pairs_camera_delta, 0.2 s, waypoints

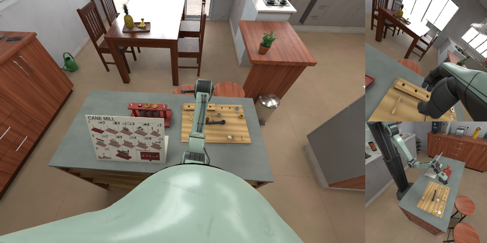R 98 -135 943, 0 54 84, 19 -83 53, 39, tips 19 27 148, 31 85 150, 8 85 150, -14 48 80. Base. Head 11 56. Camera 905, 0 -56 -83

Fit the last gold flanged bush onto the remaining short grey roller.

position x=+0 y=+10 z=+14 rotation rx=-0.1 ry=+0.0 rz=+0.0 thumb thumb_x=+0 thumb_y=-1 thumb_z=+0 index index_x=+0 index_y=+0 index_z=+0 middle middle_x=+0 middle_y=+0 middle_z=+0 ring ring_x=+0 ring_y=+0 ring_z=+0 | base forward=+0 left=+0 turn_left=+0.0
